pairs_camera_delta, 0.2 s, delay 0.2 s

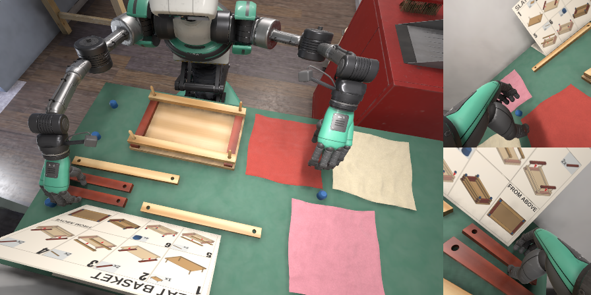R -422 127 687, -1 47 88, -14 87 -47, 34, tips 15 23 124, 21 71 126, 4 71 125, -12 71 121, -28 74 109. L 250 9 624, -1 48 88, 24 -85 46, 59, tips 15 -10 124, 21 -84 126, 4 -84 125, -13 -85 122, -28 -87 109. Base. Camera 1511, 1 -48 -88

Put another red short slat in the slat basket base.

R: position x=-1 y=+1 z=+1 grip=+1 thumb thumb_x=+0 thumb_y=+0 thumb_z=+0 index index_x=+0 index_y=+0 index_z=+0 middle middle_x=+0 middle_y=+0 middle_z=+0 ring ring_x=+0 ring_y=+0 ring_z=+0 little little_x=+0 little_y=+0 little_z=+0 | L: position x=+0 y=+0 z=+0 rotation rx=-0.1 ry=+0.1 rz=-0.1 grip=+1 thumb thumb_x=+0 thumb_y=+0 thumb_z=+0 index index_x=+0 index_y=+0 index_z=+0 middle middle_x=+0 middle_y=+0 middle_z=+0 ring ring_x=+0 ring_y=+0 ring_z=+0 little little_x=+0 little_y=+0 little_z=+0
